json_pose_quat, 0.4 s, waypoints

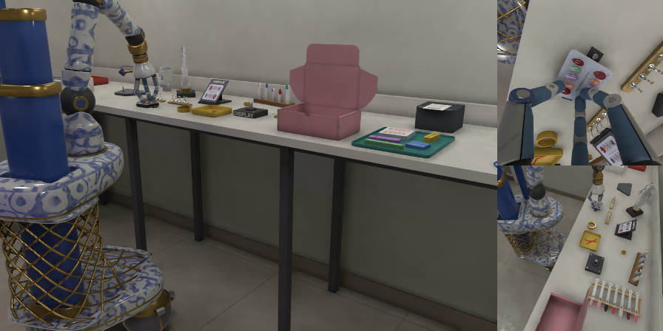R 470 -59 838, 19 -8 -98, 90 -39 20, 19, tips 0 -35 146, 7 4 147, -7 4 147. Base. Camera -1297 -922 1153, 92 24 -30, 24 -97 -1
{"arm": {"position": [0.470, -0.059, 0.838], "rotation": [0.086, 0.833, 0.544, 0.055], "gripper": 0.019, "thumb": [0.000, -0.035, 0.146], "index": [0.007, 0.004, 0.147], "middle": [-0.007, 0.004, 0.147]}, "base": [0.000, 0.000, 0.000]}

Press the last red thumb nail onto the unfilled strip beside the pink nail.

{"arm": {"position": [0.469, -0.062, 0.838], "gripper": 0.018}}
